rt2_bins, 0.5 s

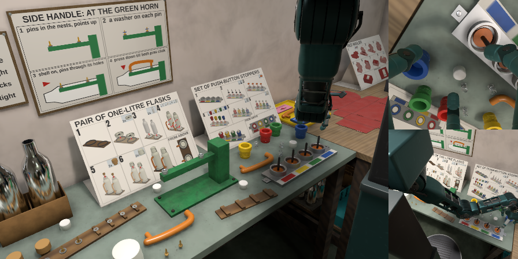R 261 -505 853, 1 0 -100, 0 100 0, 86, tips 0 -51 153, 44 26 153, -45 26 153. Base. Camera -158 627 1391, 63 -64 -44, -73 -68 -5

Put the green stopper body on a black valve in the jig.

0 128 128 128 128 128 128 105 128 128 128 128 128 128 128 128 128 232 128 128
